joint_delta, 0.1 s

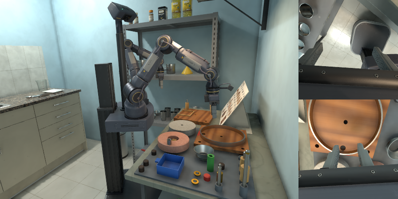R joints -27 42 -60 90 22 54 -21, 507 -332 165, 8 -1 -100, -20 -98 0, 39. L joints -12 -16 -27 129 -30 63 3, 252 335 213, 0 0 -100, 7 -100 0, 110. Torso joints 548. Base. Camera 180 -1244 503, -2 97 -25, 100 1 -5

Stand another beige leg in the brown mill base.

R585505506443511525469500 L500500500500500500500500 B500500500
